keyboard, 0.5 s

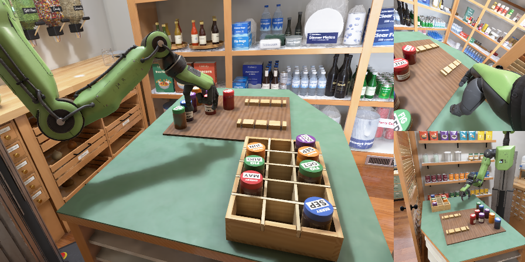R -5 276 692, 1 99 15, 100 0 -5, 35, tips 15 13 124, 15 81 125, 7 43 74, -10 41 66. Base. Camera 1293, -4 46 89, 100 8 0

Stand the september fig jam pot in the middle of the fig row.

> a67 f6 w69 k1 q19 x1
